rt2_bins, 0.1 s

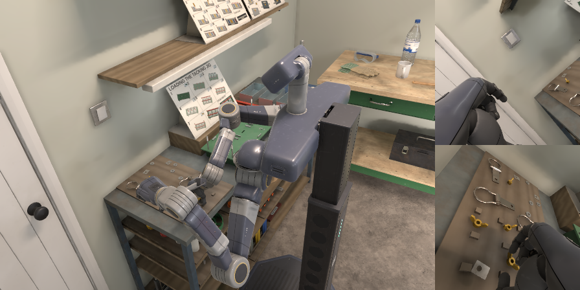R 376 173 55, 0 -1 -100, 95 -33 0, 19, tips 16 23 106, 17 70 107, 6 44 74, -10 40 66, -22 39 59. L 329 432 309, 46 -12 -88, -85 23 -48, 51, tips 15 -2 124, 14 -92 125, 6 -44 74, -10 -40 66, -21 -39 59. Base. Camera -314 937 1038, 49 -66 -57, -83 -55 -7

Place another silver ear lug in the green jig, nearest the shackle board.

0 127 133 124 128 128 128 204 128 128 128 128 128 128 128 128 128 128 128 128 128 128 128 128 128 128 128 128 128 119 128 128 128 128 128 128 128 128 128 128 128 128 128 128 128 128 128 128
